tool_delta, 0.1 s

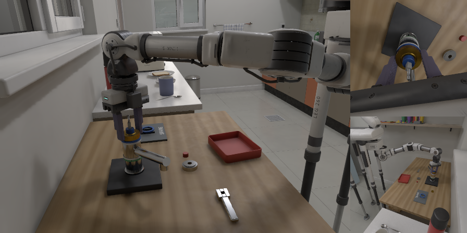R -132 278 637, 0 100 0, 70 0 71, 48. Base. Camera 413, -2 35 94, 100 5 0

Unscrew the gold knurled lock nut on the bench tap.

R500500500500500499489 B500500500
